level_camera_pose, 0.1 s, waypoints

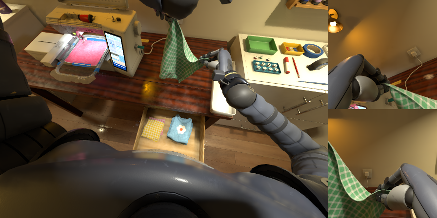R 162 336 380, -48 58 66, 40 -53 75, 0, tips 15 43 124, 22 52 126, 6 49 126, -13 47 122, -28 49 109. L 22 210 439, -5 88 47, 8 47 -88, 0, tips 16 -44 124, 22 -52 126, 4 -44 124, -13 -47 122, -27 -49 109. Base. Camera 802, 0 91 42, 100 0 0
R540584345452558566540447575000t500500500i500500500m500500500r500500500l500500500 L505553360495588547508547412000t500500500i500500500m500500500r500500500l500500500 B500500500

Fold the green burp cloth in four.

R541582344453564560531448580000t505537478i497477489m499488493 L503557358501589546497546411000t505464478i497525487m501508495 B501500500
